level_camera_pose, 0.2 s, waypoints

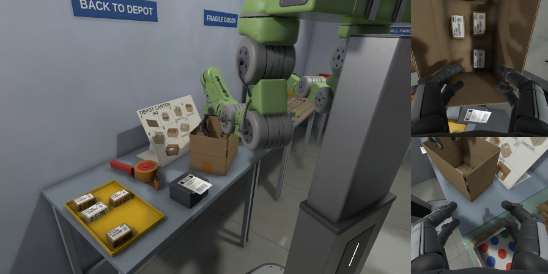R 296 389 1242, -65 70 -30, -42 0 91, 80, tips 19 -48 147, 18 48 147, -18 48 147, -18 -48 146. L 56 423 990, 11 99 3, 93 -9 -34, 63, tips 18 39 147, 18 -39 147, -18 -40 146, -18 40 147. Base. Camera 614, 1 41 91, 100 -3 0
R574597560435570470458500591080t500500500i500500500m500500500r500500500 L514606497511599503593491466063t500500500i500500500m500500500r500500500 B500500500

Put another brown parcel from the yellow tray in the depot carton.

R574597560435570471459500591080t499500500i500500499r500500501 L506596496511599502593490466063t500499500r500501500
